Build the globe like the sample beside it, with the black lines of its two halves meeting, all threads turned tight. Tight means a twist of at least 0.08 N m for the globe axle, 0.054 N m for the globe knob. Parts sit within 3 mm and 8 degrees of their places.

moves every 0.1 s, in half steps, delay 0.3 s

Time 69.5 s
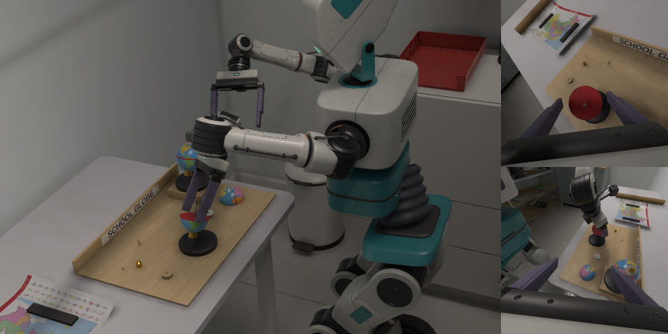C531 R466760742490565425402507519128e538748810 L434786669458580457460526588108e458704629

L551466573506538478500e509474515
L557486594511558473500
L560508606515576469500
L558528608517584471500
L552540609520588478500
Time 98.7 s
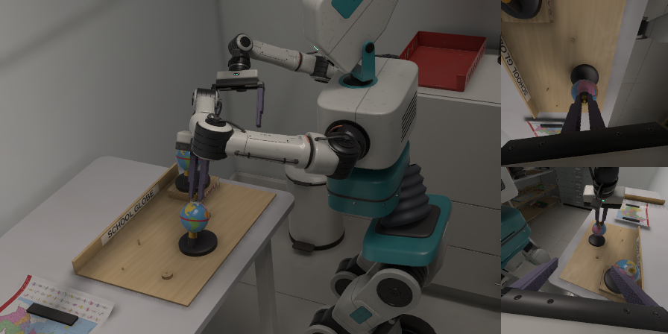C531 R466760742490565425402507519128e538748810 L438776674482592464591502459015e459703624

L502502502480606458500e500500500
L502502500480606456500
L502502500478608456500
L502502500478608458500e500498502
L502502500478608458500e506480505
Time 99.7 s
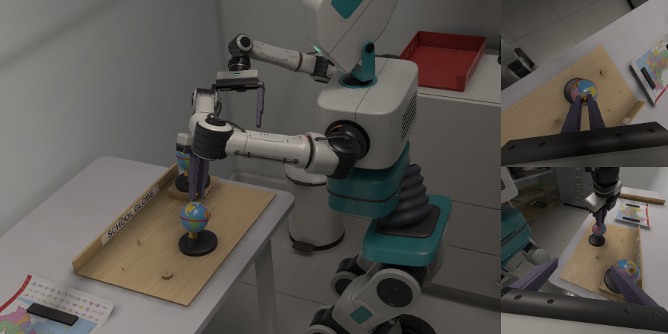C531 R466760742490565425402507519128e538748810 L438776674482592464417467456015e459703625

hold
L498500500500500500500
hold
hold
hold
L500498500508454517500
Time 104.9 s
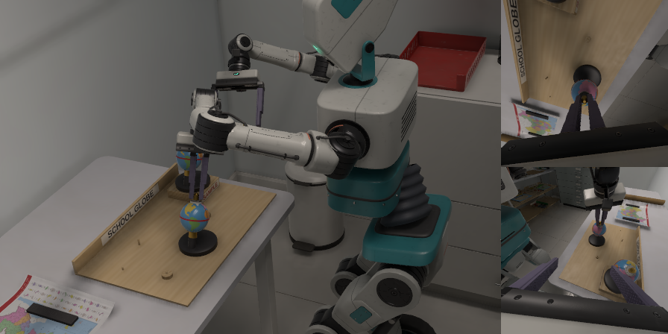C531 R466760742490565425402507519128e538748810 L438776674482592464597510477015e460700625

L500500500480606458500
L500500500480608456500e498506500
L500502500478608458500
L500500500480608458500
L500500500480608458500e500502500
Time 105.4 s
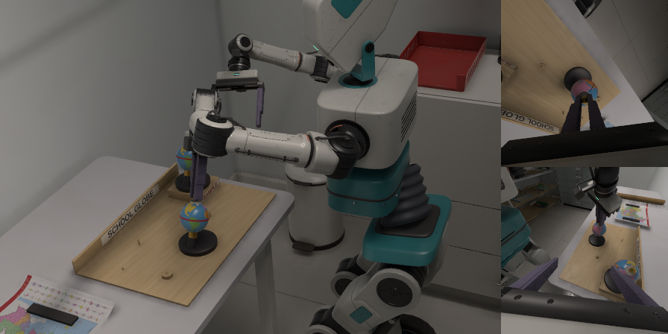C531 R466760742490565425402507519128e538748810 L438776674482592465526470408015e459702625

L500500500480608458500
L500500500480600462512
L500500500486564475500
L500500500495526489500
hold
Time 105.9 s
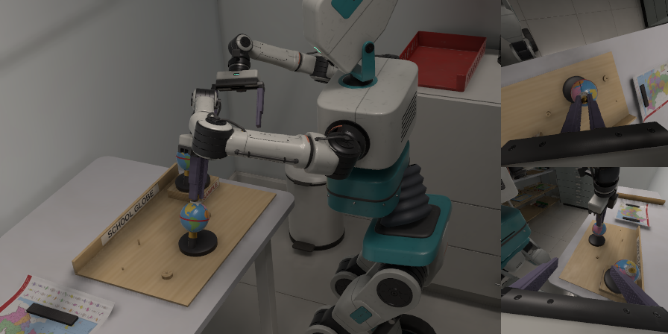C531 R466760742490565425402507519128e538748810 L438776674483592465426464443015e459703624

L500500500500502500500
hold
hold
hold
hold
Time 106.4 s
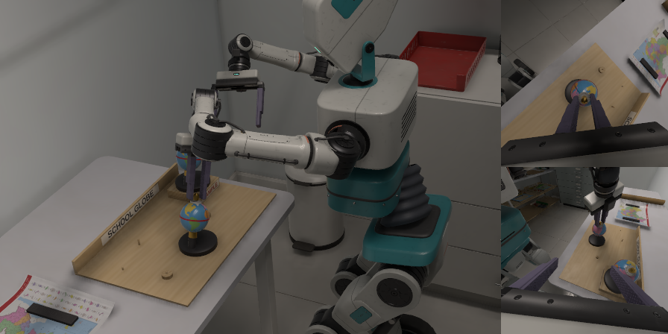C531 R466760742490565425402507519128e538748810 L438776674482592464413468461027e459704624

L500500500508454517500
L500500500517408536500e502492502
L500500500520394542500
L500500500520392542500
L500500498520392542500
L500500500520392542500e504490500
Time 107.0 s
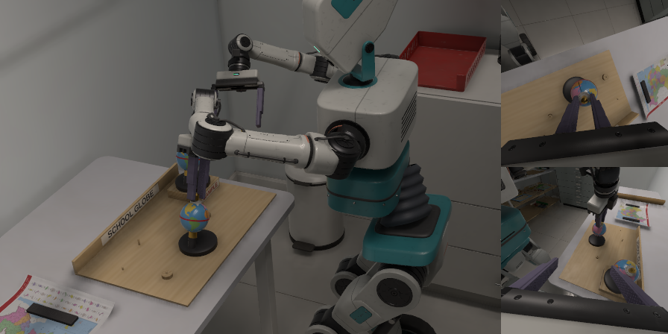C531 R466760742490565425402507519128e538748810 L438776674482592464455460420027e459703625

L500500500522392542500
L500500500522392542500
L500500500520392542500
L500500500520392542500e504488504
L500500500520392542500
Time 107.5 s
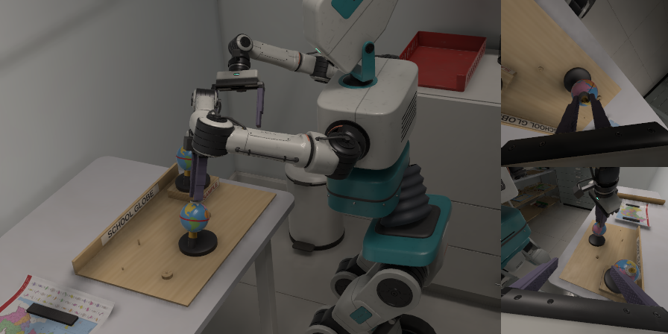C531 R466760742490565425402507519128e538748810 L438776674482592464550477417027e460701625

L500500500520394542500
L500500500520394542500
L500500500522392542500
L500500500522392542500e504488502
L500500500520392542500
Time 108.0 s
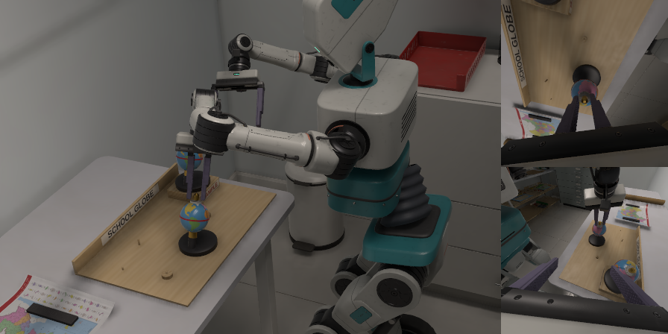C531 R466760742490565425402507519128e538748810 L438776674483592464597523512027e460699626

L500500502520392542500
L500500500520394542500
L500500500520394542500e506486505
L500500500520392542500
L500498500520392542500
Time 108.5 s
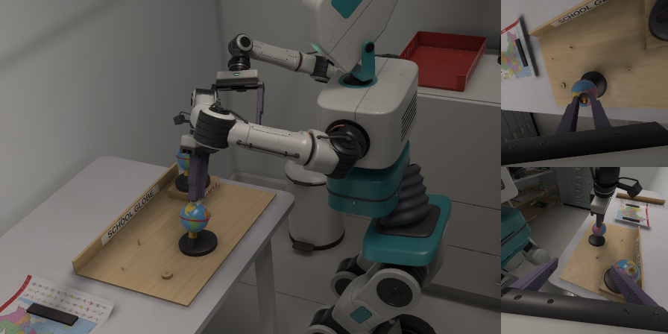C531 R466760742490565425402507519128e538748810 L438776674483592464535540585027e461697626

L500500500518400538473
L500500500512438525500
hold
hold
L500500500500500500500
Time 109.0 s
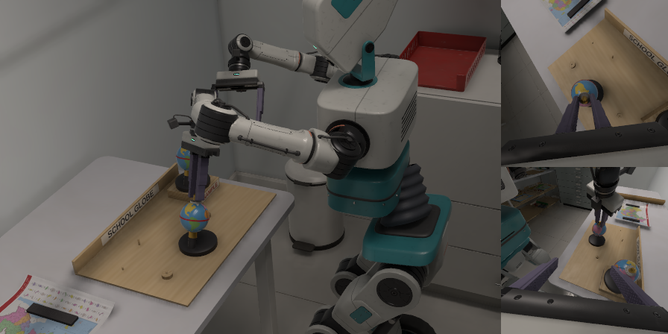C531 R466760742490565425402507519128e538748810 L438776674483592464438518576027e462695627

hold
L500500500498506496500
L500500500492546481500
L500500500483586466500e498504498
L500500500480604460500
L500500500480606458500
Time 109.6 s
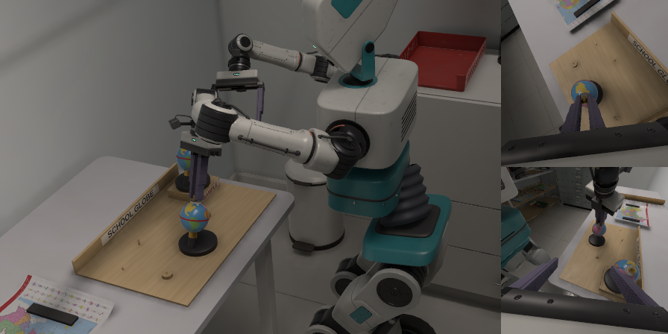C531 R466760742490565425402507519128e538748810 L438776674483592464441519578015e462695627

L500500500480608458500
L500500500480608458500
L500500500480608458500e498506500
L500500500480608458500
L500500500480608458500
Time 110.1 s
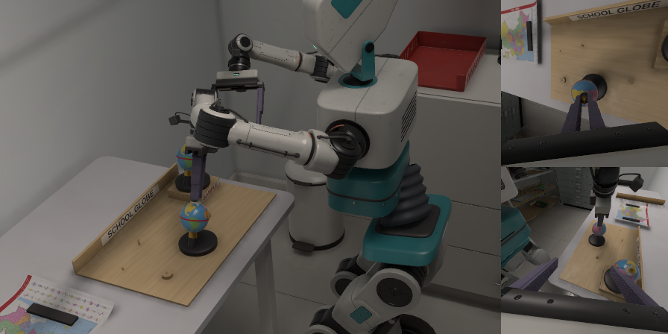C531 R466760742490565425402507519128e538748810 L438776674482592464531540586015e461697626

L500500500480608458500
L500500500478606458500e498504500
L500500500478606458500
L500500500480608458500
L500500500480608458500
